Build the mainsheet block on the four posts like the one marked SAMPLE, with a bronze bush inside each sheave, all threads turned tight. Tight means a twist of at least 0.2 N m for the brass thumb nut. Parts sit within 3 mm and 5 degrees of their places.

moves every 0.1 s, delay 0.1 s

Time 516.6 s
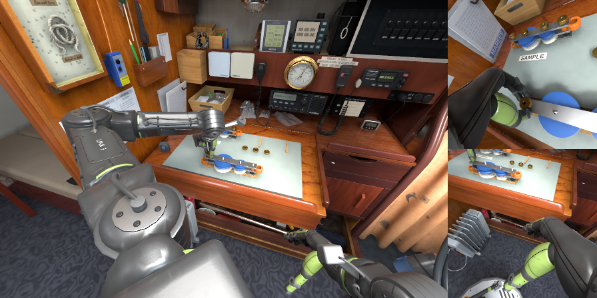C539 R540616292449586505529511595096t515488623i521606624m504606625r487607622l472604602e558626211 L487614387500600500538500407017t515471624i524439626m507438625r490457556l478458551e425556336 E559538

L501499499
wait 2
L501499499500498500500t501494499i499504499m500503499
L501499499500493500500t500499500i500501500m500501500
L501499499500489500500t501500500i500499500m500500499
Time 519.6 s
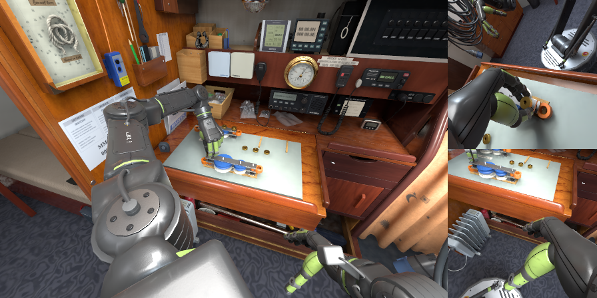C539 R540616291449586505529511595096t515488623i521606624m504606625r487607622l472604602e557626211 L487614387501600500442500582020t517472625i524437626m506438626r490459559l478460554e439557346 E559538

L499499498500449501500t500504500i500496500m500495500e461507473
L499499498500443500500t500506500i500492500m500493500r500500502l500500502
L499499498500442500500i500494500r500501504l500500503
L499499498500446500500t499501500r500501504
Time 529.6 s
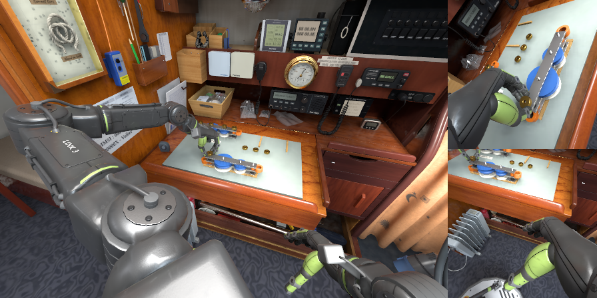C539 R540615292449586505529511595096t515488623i521606624m504606625r487607622l472604602e558626212 L487613387500600500411500454017t515468624i524436625m505437625r490459558l479460552e415550325 E559538

L502499499500545500500t500489497m500504498l500499499
L502499499500551500500m500505498r500499499l500499499
L502498499500556500500t501486496m500505498
L502499498501559500500r500498499
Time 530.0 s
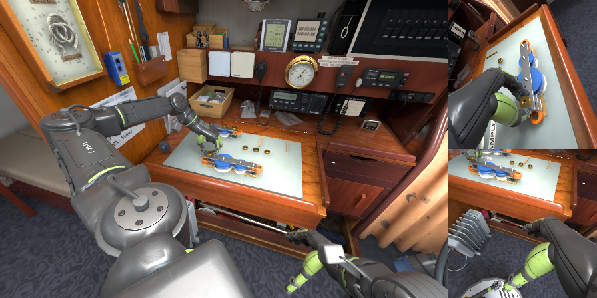C539 R540615291449586506529511595096t515488623i521606624m504606625r487607622l472604602e558626211 L487614387500600500402500521017t515469624i524437625m506437625r490458556l478458551e425555336 E559538

L502499498501558500500
L502498498500551501500t501486496
L501498498500535501500t501491498i499504499m500503499
L501498498500501501500t500498500i500501500m500501500r500501500
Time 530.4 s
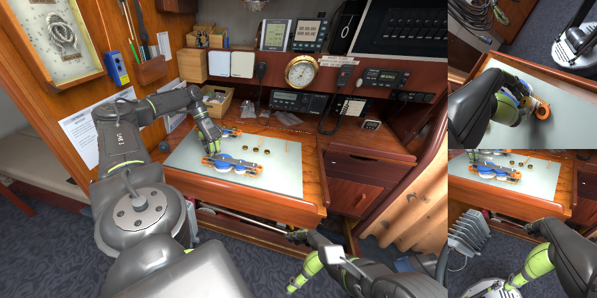C539 R540615291449586505529511595096t515488623i521606624m504606625r487607622l472604602e558626211 L488614387501600500446500584017t515469624i524437625m506437625r490457556l478458551e440556346 E559538

L500499498500470501500t499501500i500498500m500498500
L499498498500451500500t499503500i500496500m500496500
Re500498502 L499498499500443500500t500504499i500494500m500494500r500500501l500500501e457499468
L499499499500441500500t501504499r500501504l500502504
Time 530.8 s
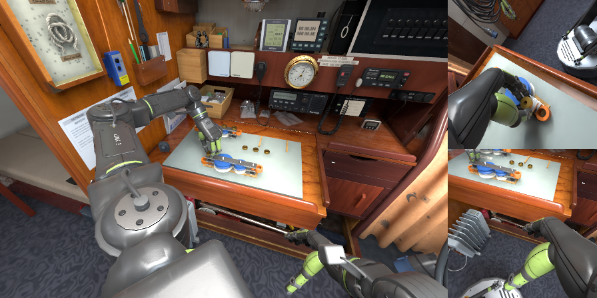C539 R540615291449586505529511595096t515488623i521606624m504606625r487607622l472604602e558626211 L487613387500600500414500551023t514473625i524434625m506435625r490458556l478458551e427555338 E559538

L500499499501443500500t501503500l500501503
L499499499501448500500r500502507l501502505
L500499499501454500500r500501505l500500503e480486475
L500499499501461500500m500499500r500501504l500500503
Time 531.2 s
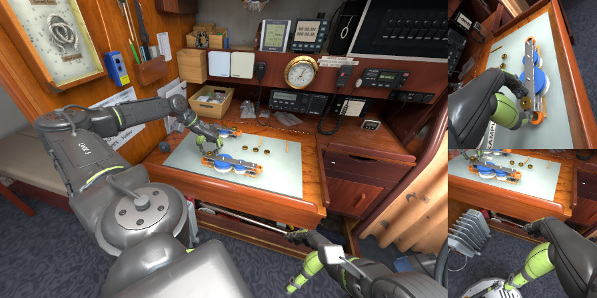C539 R540615292449586505529511595096t515488623i521606624m504606625r487607622l472604602e558626212 L487614387500600500404500474031t515476624i524430626m506431625r490460562l478460555e415551325 E559538

L501498499500465499500r500500502l500500502
L501498499500468499500r500500502
L501499498500470500500l501500501e501485498
L501500498500470500500l501500501
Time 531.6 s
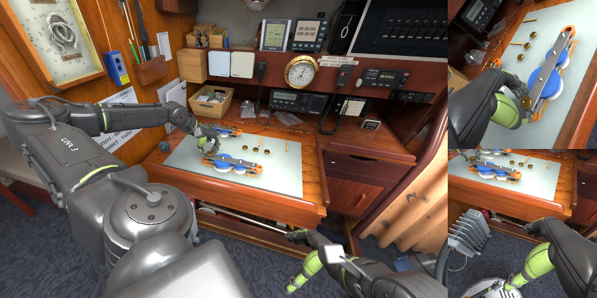C539 R540615292449586505529511595096t515488623i521606624m504606625r487607622l472604602e558626212 L487613387500600500428500430031t515476624i524430626m506430625r490460565l478460558e414543322 E559538

L501499499500467500500e502502504
L501499500500462500500
L501499500500456500500t500495500i500506500m500504501l500501501
L501499500500449500500
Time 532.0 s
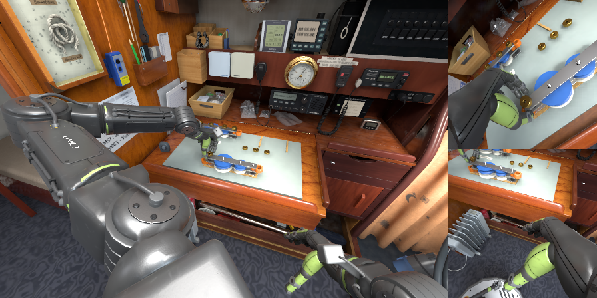C539 R540615292449586506529511595096t515488623i521606624m504606625r487607622l472604602e558626211 L487614386500600500472500404031t515476624i524430626m506430625r490460566l479460559e417545326 E559538

L501499500501447500500t500495500i499506500m500505500
L501499500501451500500t500499500i499501500m500501500
L500500499500460501500t500496499i499503499m500502499r500500499l500500499
L501499499500478501500t501489497i499506498m500504498r500500497l501500498
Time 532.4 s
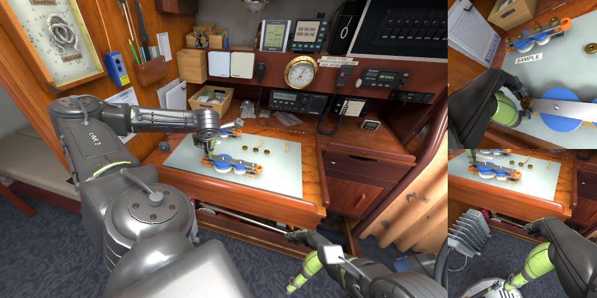C539 R540615292449586505529511595096t515488623i521606624m504606625r487607622l472604602e558626211 L487614386501600501543500409022t515472625i524435626m506435625r490460566l479461559e427550338 E559538

L501499499t502484495i499508497m499507497l501500497
L500499499500499500500t502486496r500500497
Lt502490497i499506498m500504499r500500497l501500497
Lr500500497
